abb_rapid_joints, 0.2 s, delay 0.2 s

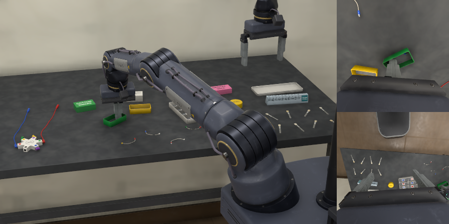R joints -26 27 8 83 -21 81 39, 443 -46 266, 0 0 -100, 0 100 0, 110. L joints 12 72 0 28 -17 67 -16, 718 338 18, 18 -2 -98, 13 99 0, 0. Torso joints 530. Camera -953 762 856, 85 -31 -43, -35 -94 -1
T_ROB_R: MoveAbsJ [-25.8,27.5,8.4,83.5,-20.7,81.5,39.0], vmax, fine, tool0;
T_ROB_R: g_MoveTo 110.0;
T_ROB_L: MoveAbsJ [11.9,71.7,-0.2,27.6,-16.9,67.0,-16.3], vmax, fine, tool0;
T_ROB_L: g_MoveTo 0.0;
Set_torso [530.1];

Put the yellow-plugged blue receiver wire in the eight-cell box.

T_ROB_L: MoveAbsJ [11.7,71.3,-0.2,27.0,-16.8,68.0,-16.4], vmax, fine, tool0;
